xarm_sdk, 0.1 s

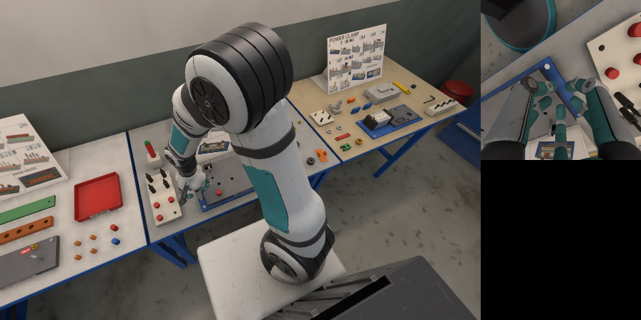R 412 170 83, 0 -1 -100, 99 12 0, 33, tips 0 -24 146, 23 -8 146, 14 20 147, -14 20 146, -23 -7 147. Base. Head -23 55. Camera 7 159 825, 52 -23 -82, -40 -92 0
arm.set_servo_cartesian([411.6, 169.6, 83.3, -179.9, 0.5, 96.8])
arm.set_gripper_position(178)
arm.move_thumb(0.0, -24.5, 146.4)
arm.move_index(23.2, -7.7, 146.4)
arm.move_middle(14.3, 20.1, 146.5)
arm.move_ring(-14.5, 19.7, 146.3)
arm.move_little(-23.3, -7.2, 146.8)
base.move(0.0, 0.0, 0.0)
head.move(-23.4, 55.4)

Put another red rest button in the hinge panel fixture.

arm.set_servo_cartesian([427.2, 223.0, 78.5, -179.9, 0.2, 96.8])
arm.set_gripper_position(177)
arm.move_thumb(0.0, -24.8, 146.4)
arm.move_index(23.9, -7.8, 146.4)
arm.move_middle(15.2, 20.6, 146.4)
arm.move_ring(-14.4, 20.2, 146.4)
arm.move_little(-23.6, -7.0, 146.0)
base.move(-0.2, -0.2, 0.0)
